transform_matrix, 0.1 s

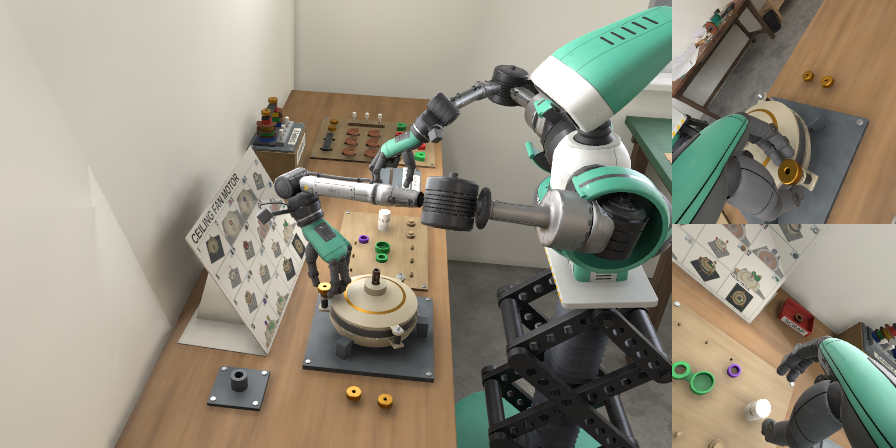R 442 -209 150, 0 1 -100, 100 1 0, 51, tips 15 14 124, 23 80 125, 6 80 125, -10 40 66, -22 39 60. L 567 183 102, 0 1 -100, 82 -57 -1, 31, tips 15 -24 124, 24 -70 126, 6 -69 126, -10 -40 66, -22 -39 60. Base. Camera 456 1283 926, 7 -85 -52, -99 -10 3
right matrix: -0.008 1.000 0.001 0.442 1.000 0.008 0.006 -0.209 0.006 0.001 -1.000 0.150; gripper: 0.051; thumb: 0.015 0.014 0.124; index: 0.023 0.080 0.125; middle: 0.006 0.080 0.125; ring: -0.010 0.040 0.066; little: -0.022 0.039 0.060
left matrix: 0.570 0.822 -0.003 0.567 0.822 -0.570 0.009 0.183 0.006 -0.008 -1.000 0.102; gripper: 0.031; thumb: 0.015 -0.024 0.124; index: 0.024 -0.070 0.126; middle: 0.006 -0.069 0.126; ring: -0.010 -0.040 0.066; little: -0.022 -0.039 0.060
base: 0.000 0.000 0.000

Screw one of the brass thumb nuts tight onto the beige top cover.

right matrix: -0.008 1.000 0.001 0.442 1.000 0.008 0.006 -0.209 0.006 0.001 -1.000 0.151; middle: 0.006 0.079 0.125; little: -0.022 0.039 0.059
left matrix: 0.579 0.816 -0.003 0.566 0.816 -0.579 0.009 0.183 0.006 -0.007 -1.000 0.103; gripper: 0.021; thumb: 0.015 -0.029 0.124; index: 0.024 -0.064 0.126; middle: 0.006 -0.063 0.126; little: -0.021 -0.039 0.060
